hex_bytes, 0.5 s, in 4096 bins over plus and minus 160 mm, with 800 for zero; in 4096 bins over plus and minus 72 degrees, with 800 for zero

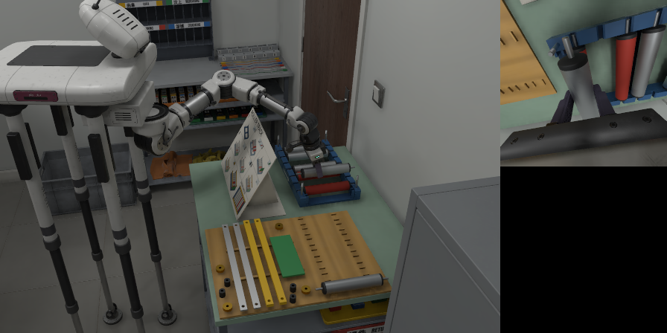R 245 1038 1576, 25 97 5, -19 -1 98, 37. Base. Camera 1169, -1 54 84, 100 2 0

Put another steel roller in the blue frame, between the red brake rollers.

824A4FA09800800800C0B800800800
